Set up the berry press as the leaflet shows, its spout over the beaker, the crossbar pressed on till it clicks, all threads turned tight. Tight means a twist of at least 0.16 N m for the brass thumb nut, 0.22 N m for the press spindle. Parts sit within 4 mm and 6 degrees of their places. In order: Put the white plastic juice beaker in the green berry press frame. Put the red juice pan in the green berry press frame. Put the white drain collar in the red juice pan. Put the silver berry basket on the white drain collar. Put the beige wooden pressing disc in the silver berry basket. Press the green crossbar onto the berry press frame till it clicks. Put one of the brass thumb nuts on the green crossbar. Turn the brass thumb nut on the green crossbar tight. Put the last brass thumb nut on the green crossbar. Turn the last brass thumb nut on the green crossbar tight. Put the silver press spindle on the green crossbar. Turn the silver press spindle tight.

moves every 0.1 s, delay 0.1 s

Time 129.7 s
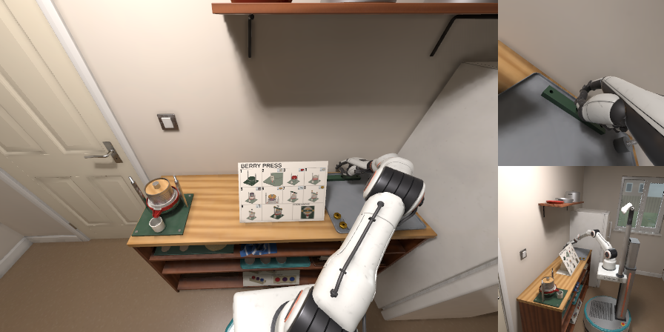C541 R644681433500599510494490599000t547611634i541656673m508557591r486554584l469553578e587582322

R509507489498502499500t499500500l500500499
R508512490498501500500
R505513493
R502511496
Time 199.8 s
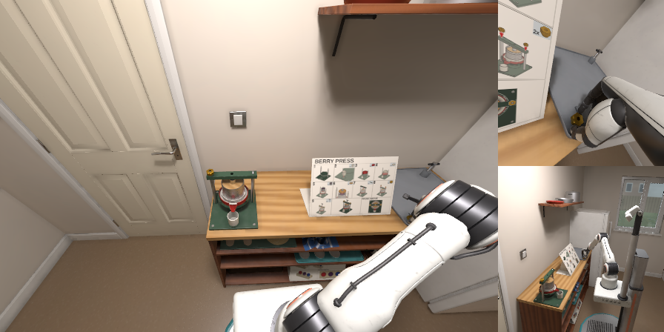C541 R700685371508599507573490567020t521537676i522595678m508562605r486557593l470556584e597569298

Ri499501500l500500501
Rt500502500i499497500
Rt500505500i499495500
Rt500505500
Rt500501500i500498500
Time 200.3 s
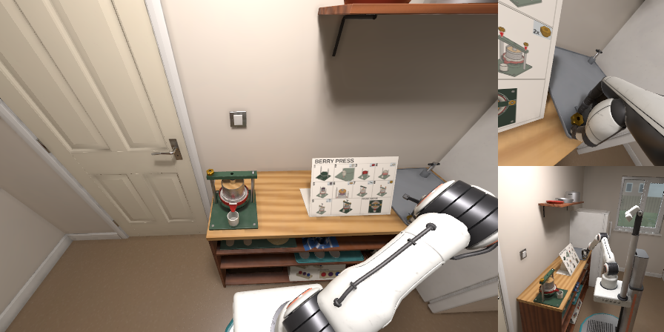C541 R700685371508599507573489567017t521539677i521594679m509562606r486557594l469556585e597569298

Rt500504499i501494498m500500499r500500499l501500499
Rt501509498i502489497m500500496r500500496l501500496
Rt501514496i502485496m500499495
Ri502487497m500500495r500500496l501501496
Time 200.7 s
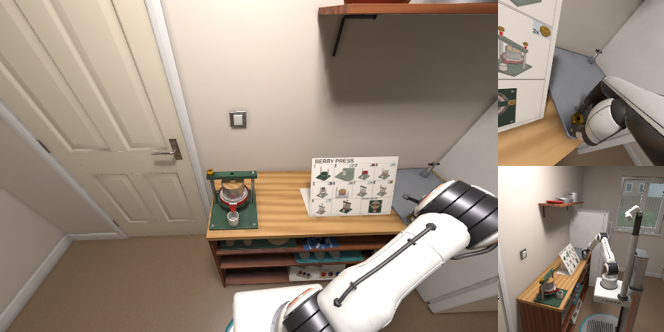C541 R700685371508599507573489567014t522541676i522591678m509561601r486557590l470556581e597569298

Ri502487497m500500495r500500496l501501496
Rm500500495r500500496
Rm500500496r500501496l500501497
R499499500m500500496r500501496l500501497
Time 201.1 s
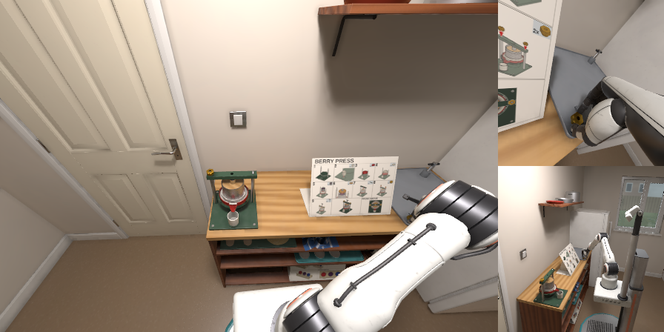C541 R700685371508599507573489567014t522541676i522591678m509562596r486557586l470557578e597569298

R498491500m500500496r500501496l500501497
R496482500m500500496r499501496l500501497
R488473501m500501496l500501497
R476470502500498500500
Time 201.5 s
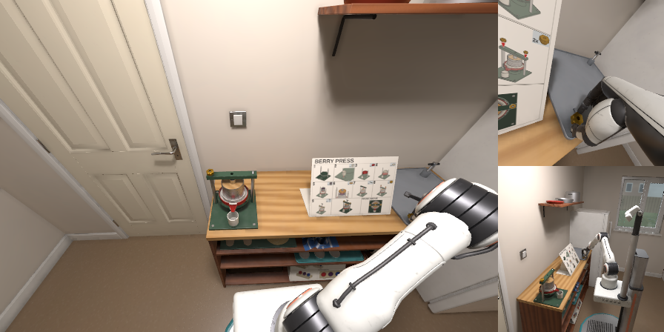C541 R697679371508599507573489567014t522541676i522591678m509562591r486559581l469559574e594565297

R463471504500495500500m500502498r500502498
R454476505499492501500
R450479506499489501500
R450480506500487501500
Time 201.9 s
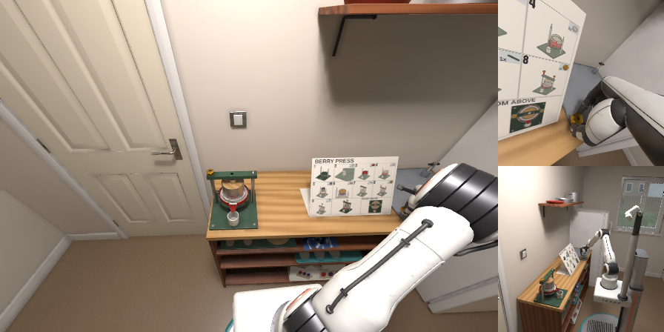C541 R677667374508599508564489576015t522541676i522591678m509564589r486560580l469559572e582553293

R450479506500486501500
R450479506500485502500
R449479506500484502500
R450481506500485502500
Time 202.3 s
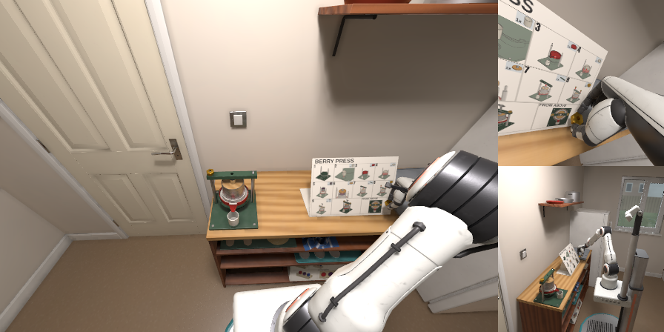C541 R655658377506599509545489588015t522541676i522591678m509564589r486560580l469559572e570545289

R450481506500485502500
R450481507500485502500
R450482507500485502500
R449482507500484501500
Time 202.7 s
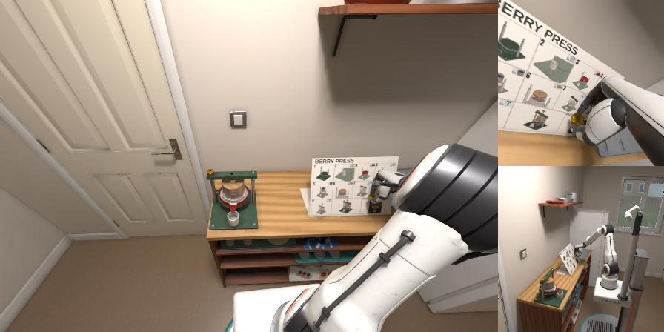C541 R633651380504599510525489596015t522541676i522591678m509564589r486560580l469559572e560539284

R449483506500485501500
R448483507499485502500t502513497r499501499
R449484507499485502500
R449484507500484502500
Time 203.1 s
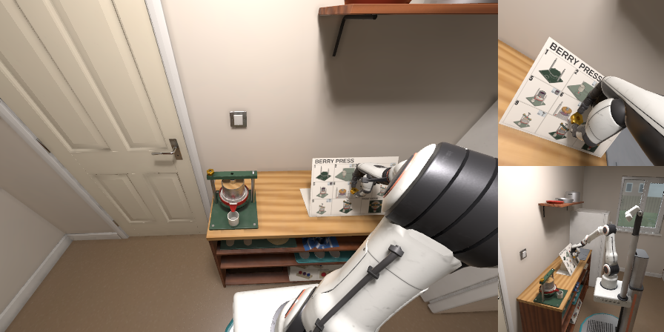C541 R614644383502599510505490599015t522541676i522591678m509564589r485561579l469559572e550536279

R449485507500485502500
R448486507500485502500
R448486507500485502500
R448487507500485502500
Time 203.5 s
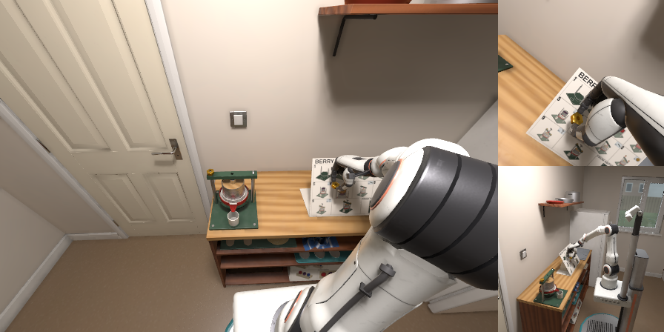C541 R591638386500599510483490598015t522541676i522591678m509564589r485561579l469559572e544534275

R448487508500485501500
R448487508500485501500
R449486508500485502500
R449487507500485502500
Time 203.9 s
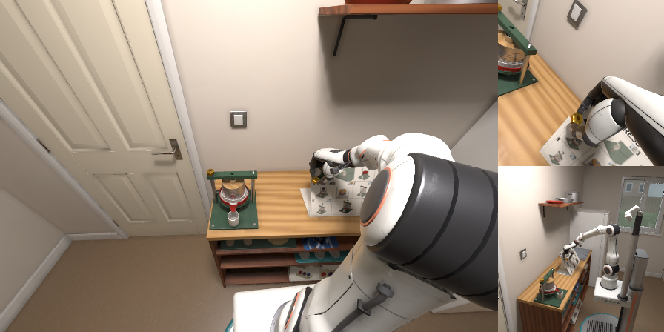C541 R569633389497600509462490592015t522541676i522591678m509564589r485561579l469559572e540533272

R448487507501485502500
R448487507501485501500
R448487508500485501500
R448488508500485502500
